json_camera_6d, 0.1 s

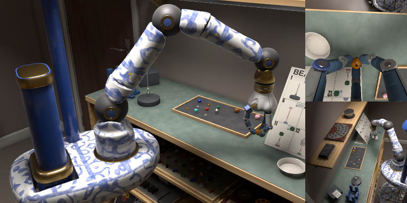R 361 99 1142, 4 91 42, -26 -40 88, 16, tips 0 -16 146, 14 8 146, -14 8 146. Base. Camera 694, -5 -91 -42
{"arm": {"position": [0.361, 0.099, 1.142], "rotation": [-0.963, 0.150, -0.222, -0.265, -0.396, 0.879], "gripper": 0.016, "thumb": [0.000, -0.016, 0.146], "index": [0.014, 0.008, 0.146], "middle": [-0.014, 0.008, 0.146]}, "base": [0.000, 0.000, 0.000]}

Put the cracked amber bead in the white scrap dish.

{"arm": {"position": [0.396, 0.121, 1.111], "rotation": [-0.963, 0.157, -0.218, -0.263, -0.391, 0.882], "gripper": 0.001, "thumb": [0.000, -0.009, 0.143], "index": [0.003, 0.002, 0.141], "middle": [-0.003, 0.002, 0.141]}, "base": [0.000, 0.000, 0.000]}
